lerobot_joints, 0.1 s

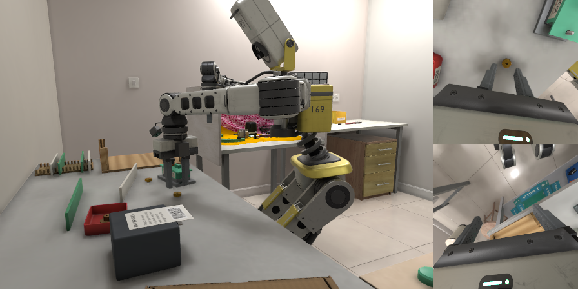R joints 100 52 -76 129 -71 103 -99, 309 -171 915, 0 0 -100, 0 100 0, 110. L joints 89 73 -93 112 -91 87 -16, 392 336 787, 0 0 -100, -82 -58 0, 38. Torso joints 260. Base. Camera 284 1124 1022, 0 -99 -17, -100 1 -2
{"right_j1.pos": 100.3, "right_j2.pos": 51.8, "right_j3.pos": -76.0, "right_j4.pos": 129.5, "right_j5.pos": -70.6, "right_j6.pos": 102.6, "right_j7.pos": -99.4, "right_grip.pos": 100, "left_j1.pos": 89.5, "left_j2.pos": 73.1, "left_j3.pos": -92.8, "left_j4.pos": 112.0, "left_j5.pos": -91.3, "left_j6.pos": 87.0, "left_j7.pos": -15.6, "left_grip.pos": 35, "t1.pos": 259.9, "forward.pos": 0.0, "left.pos": 0.0, "turn_left.pos": 0.0}

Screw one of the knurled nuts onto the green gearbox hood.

{"right_j1.pos": 100.2, "right_j2.pos": 51.9, "right_j3.pos": -76.1, "right_j4.pos": 129.6, "right_j5.pos": -70.9, "right_j6.pos": 102.5, "right_j7.pos": -99.4, "right_grip.pos": 100, "left_j1.pos": 89.0, "left_j2.pos": 73.3, "left_j3.pos": -96.1, "left_j4.pos": 112.4, "left_j5.pos": -93.2, "left_j6.pos": 83.3, "left_j7.pos": -15.3, "left_grip.pos": 35, "t1.pos": 261.4, "forward.pos": 0.1, "left.pos": 0.0, "turn_left.pos": 0.0}
